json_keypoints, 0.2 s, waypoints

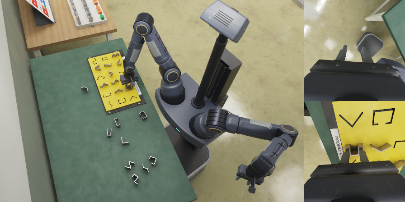R 227 -383 31, 0 0 -100, 97 -26 0, 28. L 151 500 197, 0 0 -100, 48 -88 0, 45. Base. Camera 789 483 1457, -36 -41 -84, -80 60 6
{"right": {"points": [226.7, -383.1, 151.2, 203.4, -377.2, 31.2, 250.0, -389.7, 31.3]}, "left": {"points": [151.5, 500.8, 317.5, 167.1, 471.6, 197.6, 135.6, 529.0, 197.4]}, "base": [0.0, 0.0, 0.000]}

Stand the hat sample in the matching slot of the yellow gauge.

{"right": {"points": [226.8, -383.7, 150.3, 198.3, -376.3, 30.3, 255.6, -391.7, 30.4]}, "left": {"points": [151.6, 500.6, 317.6, 167.1, 471.3, 197.7, 135.6, 528.8, 197.5]}, "base": [0.0, 0.2, 0.000]}
